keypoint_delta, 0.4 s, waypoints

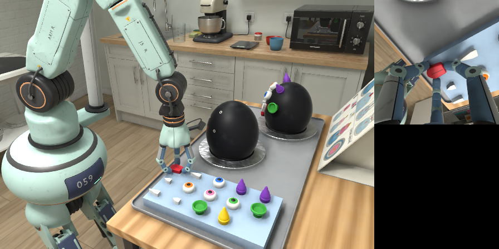R -50 513 697, 0 100 -1, -1 -1 -100, 35, tips 0 -25 146, 22 12 147, -22 13 147. Base. Camera 561, -2 47 88, 100 4 0

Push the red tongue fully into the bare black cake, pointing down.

R500500500500500481501500519t500517492i478488488m522487488
